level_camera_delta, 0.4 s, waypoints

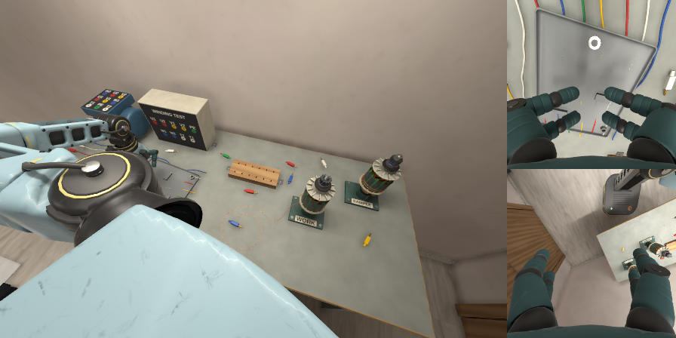R 436 54 -169, 0 100 0, -74 0 67, 112, tips 19 -66 131, 19 66 131, -19 66 131, -19 -66 131. L -396 577 406, 2 100 -1, 14 1 99, 28, tips 19 22 109, 19 -22 109, -19 -22 109, -19 22 109. Base. Head 42 54. Camera 644, 0 81 59, 100 0 0

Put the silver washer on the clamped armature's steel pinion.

R500500500500500500500 L447544510501508502499t500500500i500500500m500500500r500500500 B500500500 E499500
